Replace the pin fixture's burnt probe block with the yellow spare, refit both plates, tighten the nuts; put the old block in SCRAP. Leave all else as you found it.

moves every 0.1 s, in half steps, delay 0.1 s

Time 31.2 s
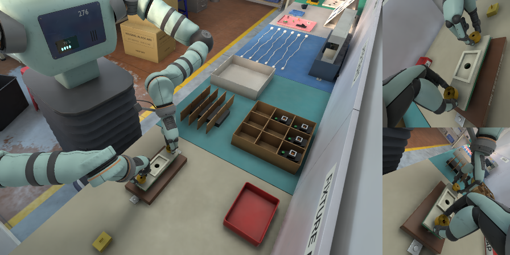C546 R468647344500600499555501584011t515523604i513556605m505537556e383601327 L488647372499600501447499585011t512477604i513443605m505464555e515596458

R501494502502416499500t500499500i500501500 L498494501499420498500t500501500i500499500
R501494502502488499500t500499500i500501500 L498494501499490498500t500501500i500498500
R499496503500562500500t500498500i500502500 L496496501497560499500t500501500i500498500
R497496503498594501500t500497500i500502500e423526489 L497496503497592499500t500501500i500497500e550452549
R499496503500600500500t500496500i500504500 L499496503498600501500t500504500i500496500m500500501
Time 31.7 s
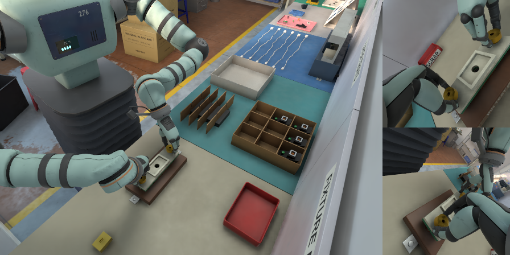C546 R468647343499600499545501589015t515520604i513559605m505537557e390599328 L488647372500600501437499578014t512479604i513441605m505464556e510601454

R500498500499600498500 L498496501498600501500t501504500m500500504
R500498500500600500500i500502500m500500502 L500496500498600501500t501504500m500500505
R499498503502600499500t499498500m500500503e463518508 L501496502501598502500m500500505
R499498503499600498500t498504500i500497500m500500505 L501496502499598503500t500496500i500504500
R499496503499600498500t498505500i500495500 L502494499499598503500t500495500i500505500e501478477
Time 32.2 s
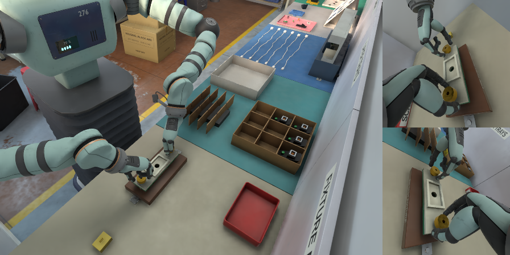C546 R468647344499600500599501516020t514517604i513562605m505537559e374603327 L488647373501600502525498597020t512484604i513438605m505464561e520587461

R498498501500602500500 L501494497498598501500i500506500
R500498500500602500500t500504500i500495500 L497494499499598503500t500496500i500501500
R500496500498582501500t500501500i500497500 L498494501499580503500t500499500i500503499
R500498500496508501500t501507498i501492498m500500498 L496494501499508503500t501495499i501507498
R498498501496438501500t502514496i502487496m500500497 L496496501500438500500t501489497i502514496m500500498
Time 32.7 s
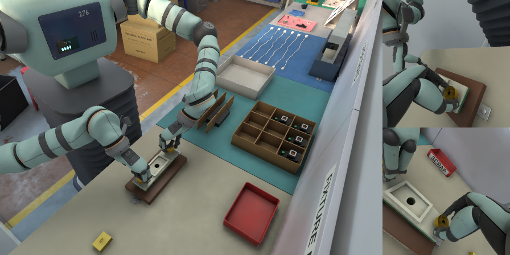C546 R468647344500600501580501440014t513521605i513558606m505537562e378615336 L488647372500600501586500551014t513479604i513442605m505464562e517587452

R496496501498408501500t501516495i502486495 L497496503499410498500t501484495i502516495m500500497
R497496499500402500500t500516496i502486496m500500497 L497496503499406498500i502515496
R499496498500402500500t499515496i502485496m500500497 L497498503498406501500m500500497
R499496496500402500500e513464481 L497496503499406503500t503486496i502515496m500500497
R499496496502402499500m500500497 L496496501498404501500
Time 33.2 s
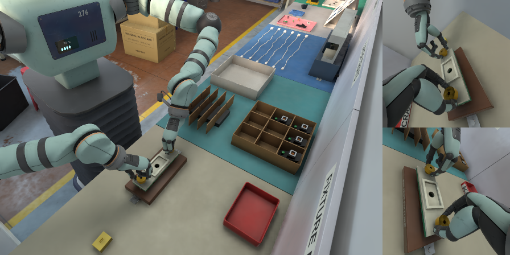C546 R468647344499600499598501520011t515523604i514556605m505537558e373603327 L488647372500600501521499598011t511477604i513444605m505464558e521582459

R501496497502400499500 L498496501497402499500m500500497
R501496497500398500500 L498496501497400499500
R502496499500398500500t499512497i501488497m500500498 L496496501499400498500t503489497i501512496
R502496499502398499500t499505499i500495499m500500499 L498496501499402498500t501496499i501505499m500500501
R502494499501406497500t500499500i500501500m500500501 L498496501499410498500t499500500i500499500
